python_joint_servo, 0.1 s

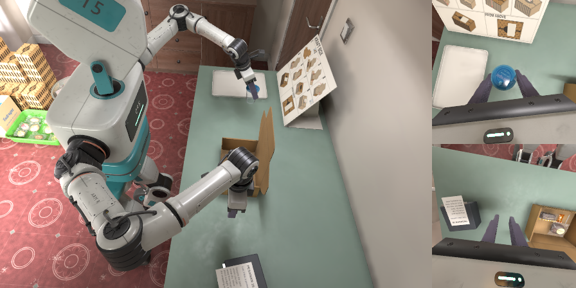R joints 118 44 -110 94 -70 89 -135, 482 -240 163, 0 0 -100, -3 100 0, 30. L joints 118 59 -117 100 -98 73 61, 559 371 135, 38 15 -91, 35 -94 -1, 63. Torso joints 331. Base. Camera 418 -590 927, -1 62 -78, 100 8 5
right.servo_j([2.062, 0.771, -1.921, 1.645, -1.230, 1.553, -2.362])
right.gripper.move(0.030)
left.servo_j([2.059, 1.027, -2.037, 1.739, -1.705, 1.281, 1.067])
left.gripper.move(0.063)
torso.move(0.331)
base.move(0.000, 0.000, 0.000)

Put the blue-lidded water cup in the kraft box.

right.servo_j([2.061, 0.772, -1.921, 1.647, -1.231, 1.551, -2.362])
left.servo_j([2.082, 0.946, -2.033, 1.819, -1.675, 1.287, 1.167])
left.gripper.move(0.058)
